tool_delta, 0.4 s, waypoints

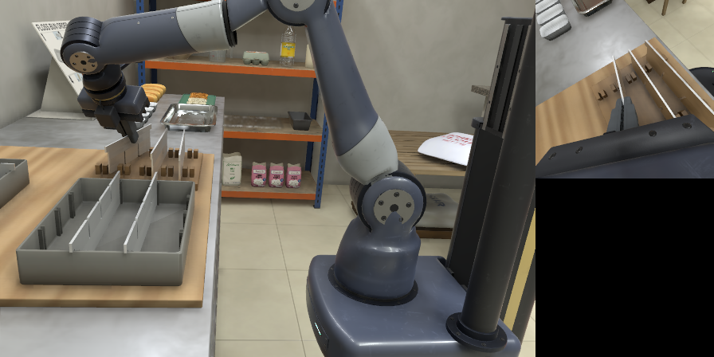R -256 243 893, 11 79 60, 98 -1 -18, 2. Base. Camera 329, 2 33 94, 100 -7 0

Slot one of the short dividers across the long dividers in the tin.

R521504440507500490498 B500500500
